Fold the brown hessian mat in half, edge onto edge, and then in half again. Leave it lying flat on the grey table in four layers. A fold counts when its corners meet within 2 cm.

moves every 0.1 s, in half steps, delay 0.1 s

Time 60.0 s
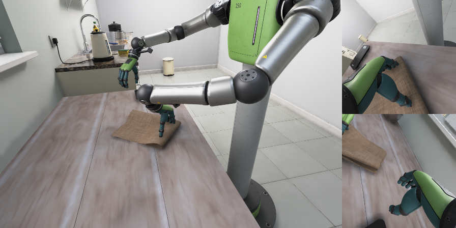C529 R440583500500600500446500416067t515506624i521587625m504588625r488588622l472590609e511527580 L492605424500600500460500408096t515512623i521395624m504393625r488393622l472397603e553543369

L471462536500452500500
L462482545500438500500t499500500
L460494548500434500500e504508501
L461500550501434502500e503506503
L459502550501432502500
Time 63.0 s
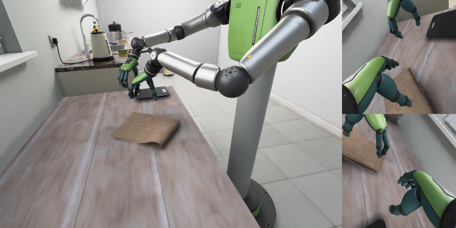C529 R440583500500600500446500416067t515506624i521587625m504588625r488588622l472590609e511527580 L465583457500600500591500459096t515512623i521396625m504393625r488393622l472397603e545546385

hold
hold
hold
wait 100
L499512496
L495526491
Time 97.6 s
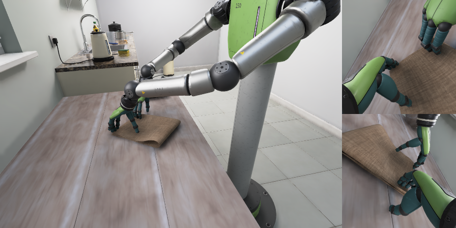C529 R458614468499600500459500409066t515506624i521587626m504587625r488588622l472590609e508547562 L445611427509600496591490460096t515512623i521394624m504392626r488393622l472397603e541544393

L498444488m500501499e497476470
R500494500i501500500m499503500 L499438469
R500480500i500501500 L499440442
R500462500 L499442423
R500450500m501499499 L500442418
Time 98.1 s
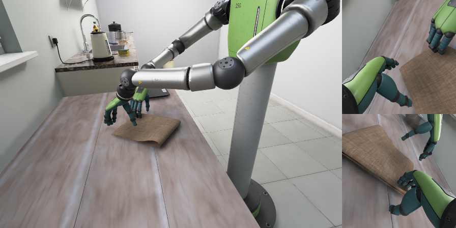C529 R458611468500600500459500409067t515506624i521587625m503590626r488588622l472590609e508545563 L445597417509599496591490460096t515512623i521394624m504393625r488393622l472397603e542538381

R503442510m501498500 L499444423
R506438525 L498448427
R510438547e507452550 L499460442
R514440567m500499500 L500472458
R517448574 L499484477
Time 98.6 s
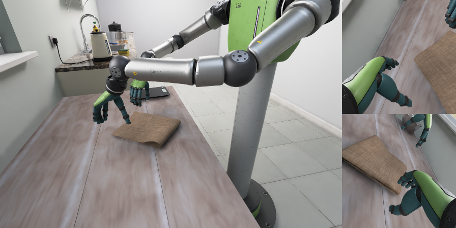C529 R460593478499600500459500409066t515506624i521587625m504588625r488588622l472590609e509534574 L445583398509599496591490459096t515512623i521394624m504393625r488393622l472397603e544532372

R517452570
R513462557
R509472541
R507486523
R502494508
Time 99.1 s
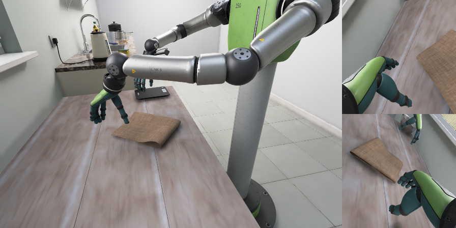C529 R463584492499600500459500409066t515506624i521587625m504587625r488588622l472590609e516523586 L445582397509599496591490459096t515512623i521394624m504393625r488393622l472397603e544532372

L500500500
hold
hold
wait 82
L501502502
R498506492 L502508512
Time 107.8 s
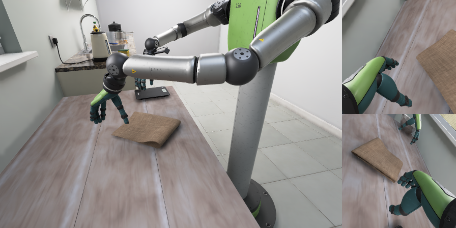C529 R463584492500600500459500409066t515506624i521587625m504587625r488588622l472590609e516523586 L445582397509599496591490459096t515512623i521394624m504393625r488393622l472397603e544532372

R494512481 L502518527
R490520468 L502530547
R488526455 L504542566e493516525
R487532445 L504550580
R485536440 L505554584
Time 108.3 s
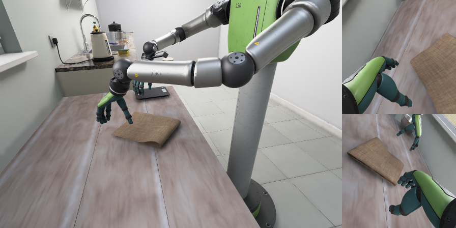C529 R461590482500600500460500409066t515506624i521587625m504587625r488588622l472590609e511531577 L446591411510599496591490459096t515512623i521394624m504393625r488393622l472397603e543536378

R484536440 L506554586
R484536442 L504552580
R487542450 L503552564
R489548459 L502550541
R492550469 L501544523
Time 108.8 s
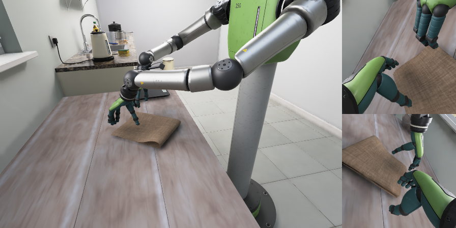C529 R457603466500600500460500409066t515506624i521587625m504587625r488588622l472590609e506542563 L447607431510599496591489460096t515512623i521394624m504393625r488393622l472397603e541543390

R494548481 L501534510
R496544489 L501526504
R498538494 L500520500
R499532498 L498514501
R501526502 L500510500
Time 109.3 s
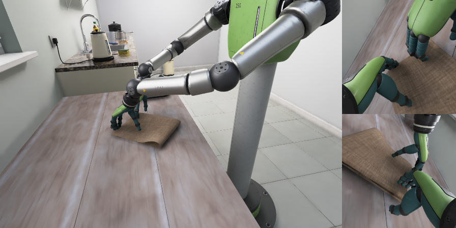C529 R456613464500600500460500409066t515506624i521587625m504587625r488588622l472590609e506547558 L447613431509599496591490460096t515512623i521394624m504394625r488393622l472397603e541545394

R500514500
R501504502 L502506499m500499501
R504504507
R505504511
R507502515
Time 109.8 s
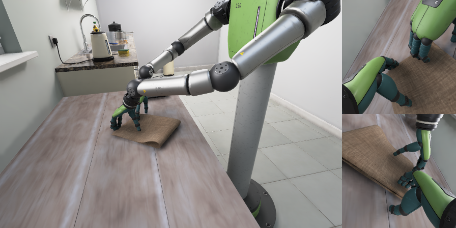C529 R457614465499600500460499409067t515506624i521587625m504589625r488588622l472590609e507548559 L446613432509600496591491460096t515512623i521394624m504395625r488393622l472397603e541545394

R508502519
R508504519 Lm500498500
R507504517
R505502515m500497500
R504502513m500496500 Lm500497500
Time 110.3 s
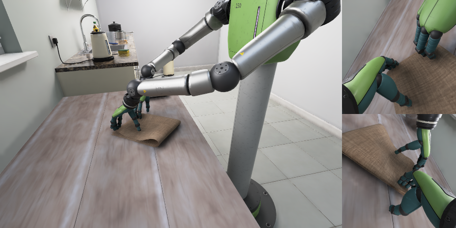C529 R458614470499600500460500409068t515506624i521588625m504590625r488588622l472590609e509546563 L446613432508600496591491460096t515512623i521394624m504394625r488393622l472397603e541545394

Ri501500501
Rm500495500
Ri501499501
hold
Ri500499500m500495500
hold
hold
Lm499497500
Rm500498500
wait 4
Ri499499499m500499500
hold
hold
Ri500499500
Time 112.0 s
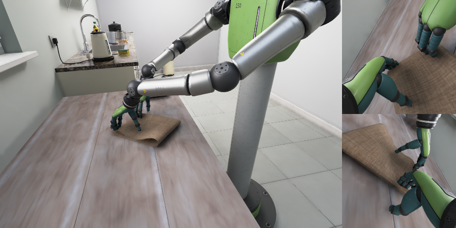C529 R459614470499600500459500409066t515506624i521587626m504587626r488588622l472590609e509546563 L447613432508600496591491459096t515512623i521394624m504394625r488393622l472397603e541545394

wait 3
Rm500499501
Ri501499501
hold
hold
Rm499500500
hold
Ri500501500
hold
Lm499497501
Rm501500500
hold
Lm499497500
R500504500i500500499
hold
Lm499497499
hold
Ri499499500
hold
Ri499499501
Lm499498500
hold
Lm499499500
Ri501500500
hold
Rm499500500
hold
hold
L501494497
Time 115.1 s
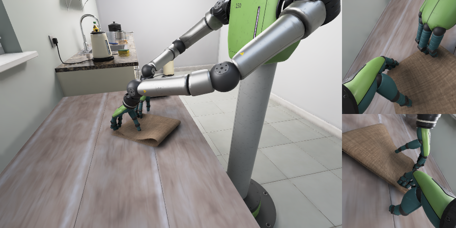C529 R459614470499600500459500409066t515506624i521587626m504587625r488588622l472590609e509546564 L447613432508600496591491459096t515512623i521394624m504393625r488393622l472397603e541545394

R500502500 L499478498
R500490500 L499460496m500501500
R500474500 L498448492
R500456500i500500499e491478511 L497444470e497474463
R501446502m501500500 L497448449m501501500
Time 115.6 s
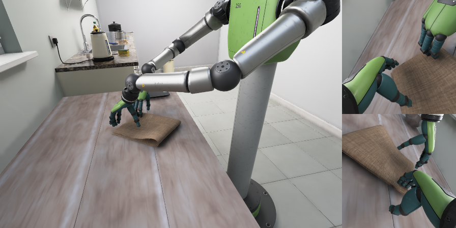C529 R459610470500600500459500409066t515506624i521587626m503587625r488588622l472590609e508544565 L446603430509599496591490459096t515512623i521394624m503393625r488393622l472397603e541541388

R502440512 L497450430
R504438528 L497452423
R510438551i500500501 L496452420
R514442567 L497454421
R516446571 L496456426
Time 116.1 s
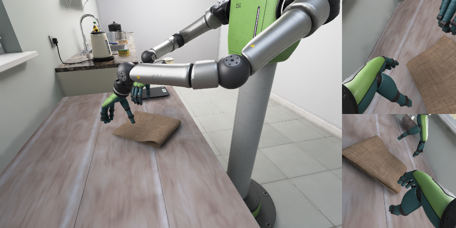C529 R460594479499600500459500409066t515506624i521588625m504587625r488588622l472590609e511533576 L446590410509599496591490459096t515512623i521394624m504394625r488393622l472397603e543535376

R515454562 L498464438
R510466547 L498474453
R506478532 L498482467
R503490516 L499492484
hold
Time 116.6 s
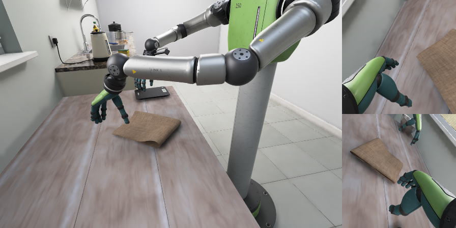C529 R463584492499600500459500409066t515506624i521587626m504587625r488588622l472590609e516524586 L445582396509599496591490459096t515512623i521394624m504394625r488393622l472397603e544532372

R500500500
hold
hold
hold
hold
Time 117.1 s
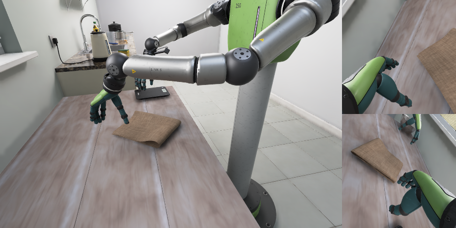C529 R463584492500600500459500409066t515506624i521587626m504587625r488588622l472590609e516524586 L445582397509599496591490459096t515512623i521394624m504394625r488393622l472397603e544532372

hold
hold
hold
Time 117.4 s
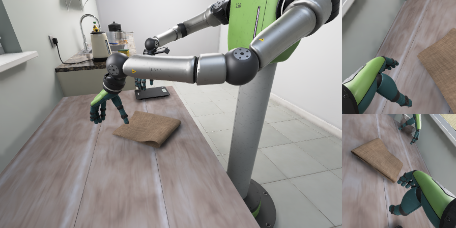C529 R463584492500600500459500409066t515506624i521587626m504587625r488588622l472590609e516524586 L445582397509599496591490459096t515512623i521394624m504394625r488393622l472397603e544532372

hold
hold
hold
hold
hold
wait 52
done
